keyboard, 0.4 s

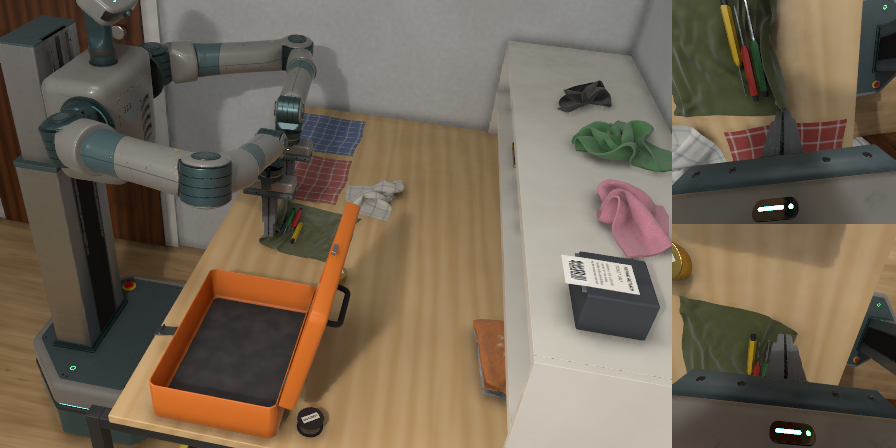R -111 1028 1430, 0 100 -1, -98 0 18, 2. L -77 1026 1625, 0 100 0, -98 0 18, 3. Base. Camera 1068, 4 57 82, 100 -6 0

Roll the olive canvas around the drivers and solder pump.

R> d4 r18 s3 x2 L> d6 r15 s2 x2
